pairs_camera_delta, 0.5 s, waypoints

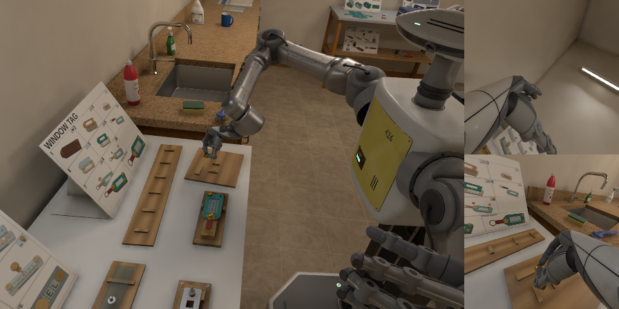R -90 2 1147, -39 84 39, -51 -55 66, 0, tips 18 41 123, 19 62 124, 7 48 69, -11 46 60. L 151 101 340, -79 -43 44, 53 -12 84, 104, tips 9 10 133, 25 -112 135, 7 -113 135, -11 -113 131. Base. Camera 765, 6 -80 -59

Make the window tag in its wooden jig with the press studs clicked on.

R: position x=+32 y=+74 z=-86 rotation rx=+6.3 ry=-25.5 rz=-23.5 thumb thumb_x=+1 thumb_y=+7 thumb_z=-3 index index_x=+1 index_y=-7 index_z=-3 middle middle_x=+0 middle_y=+0 middle_z=+0 ring ring_x=+0 ring_y=-1 ring_z=+1 | L: position x=-1 y=+0 z=+0 rotation rx=+0.0 ry=+0.0 rz=-0.1 | base forward=+0 left=+0 turn_left=+0.0
